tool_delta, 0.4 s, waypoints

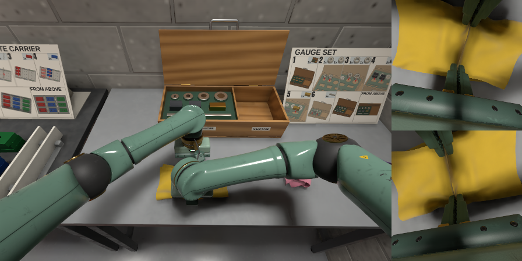R -10 587 229, 0 98 22, 100 0 1, 3. L -10 586 323, 1 98 -21, -100 0 -3, 4. Base. Head 0 50. Camera 603, 0 76 64, 100 0 0

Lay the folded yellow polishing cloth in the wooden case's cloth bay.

R504500480500499500502 L504501481500500500496 B500500500
